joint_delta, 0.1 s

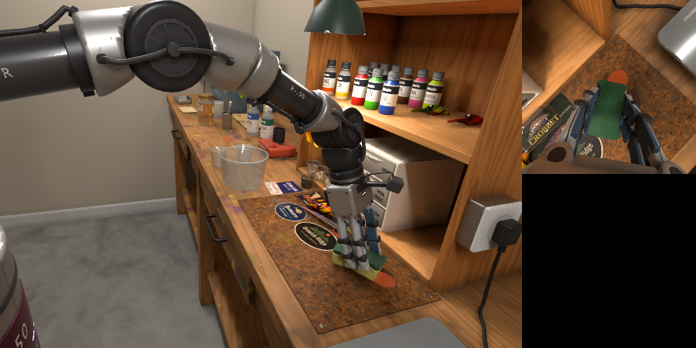R joints -8 72 48 -20 49 -101, 737 37 37, 25 -22 -94, -84 -53 -10, 46. Torso joints 151. Camera 338 -399 432, 33 85 -40, 94 -34 6

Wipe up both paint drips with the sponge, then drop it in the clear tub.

R519521464508510473498
